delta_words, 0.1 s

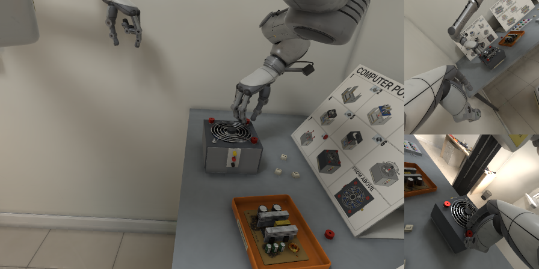R 158 325 675, -5 100 0, -90 -4 -43, 23, tips 15 31 135, 26 70 135, 7 70 135, -11 43 71. L -225 166 832, 0 100 0, -100 0 9, 31, tips 13 -18 134, 16 -84 136, 7 -47 80, -11 -43 71. Base. Camera 438, 3 50 86, 100 -7 0

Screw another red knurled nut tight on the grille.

R left 2 near 1 tipnear 1 ccw 28 tipright 1 open 1t500500500i500499500m500499500r500500499 L right 0 close 1t500500500i500500500m500500500r500500500 B500500500
